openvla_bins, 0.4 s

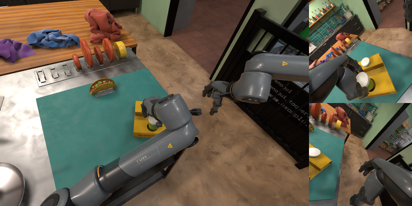R 217 -1 659, -14 62 77, -3 -78 62, 72, tips 17 2 123, 28 91 125, 6 91 124, -17 91 121. L 1 57 628, -13 62 77, 33 76 -56, 41, tips 17 -16 124, 26 -74 125, 6 -74 125, -14 -67 121. Base. Camera 636, 13 -61 -78

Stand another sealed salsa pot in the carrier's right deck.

128 128 128 128 128 128 193 128 128 128 128 128 128 128 128 128 128 128 128 126 134 139 130 128 128 69 128 128 128 128 128 128 128 128 128 128 128 128 128 128 128
